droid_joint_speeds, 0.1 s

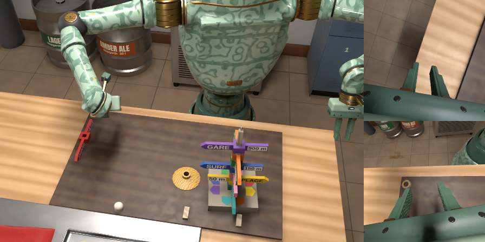R joints 113 84 -120 105 -133 144 -32, 272 -468 904, -67 3 -74, 4 100 1, 52. L joints 108 65 -107 122 94 -80 76, 491 279 917, 34 -5 -94, -14 -99 0, 24. Torso joints 271. Base. Camera 1270 -294 1890, -67 6 -74, 9 100 -1

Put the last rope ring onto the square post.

[-0.24, 0.37, -0.12, -0.31, -0.06, -0.31, -0.25, 0.53, 0.00, 0.00, 0.00, 0.00, 0.00, 0.00, 0.00, 0.78, 0.000, 0.000, 0.000, 0.00]
